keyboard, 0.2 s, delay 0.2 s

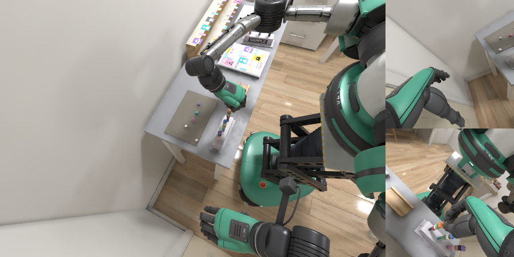R 87 553 325, -1 100 0, 97 1 -22, 3, tips 15 38 125, 23 54 125, 6 57 125, -11 43 56, -22 42 51. L 42 521 -38, 0 100 0, 98 0 -22, 96, tips 15 12 123, 21 -106 124, 4 -106 125, -13 -107 122, -28 -104 102. Base. Camera 1537, -9 92 39, 100 10 0

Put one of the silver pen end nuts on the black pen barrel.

R> x3
